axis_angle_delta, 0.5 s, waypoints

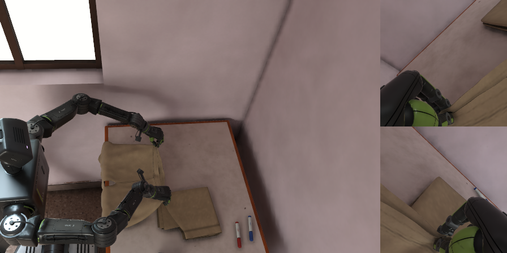R 635 -4 118, 8 2 -100, 99 15 9, 0, tips 16 39 125, 22 51 126, 8 51 126, -12 47 122, -28 49 110. L 643 336 111, 10 -2 -100, -98 15 -10, 0, tips 15 -39 125, 22 -51 126, 5 -49 126, -13 -47 122, -28 -49 109. Base. Camera 444 -775 1673, 20 61 -77, 98 -17 13

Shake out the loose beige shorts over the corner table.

right position: -0.5 0.0 0.4; rotation: -0.02 -1.00 -0.05 0.2; thumb: 0.5 4.0 -2.2; index: -0.3 -2.3 -1.2; middle: -0.4 -1.4 -0.7; little: 0.0 0.0 0.0
left position: -0.5 0.0 0.4; rotation: -0.08 -0.98 -0.17 0.3; thumb: 0.5 -4.0 -2.2; index: -0.3 2.5 -1.2; middle: 0.0 1.1 -0.6; ring: 0.0 -0.1 0.0; little: 0.0 -0.1 0.0
base: 2.0 0.0 0.0
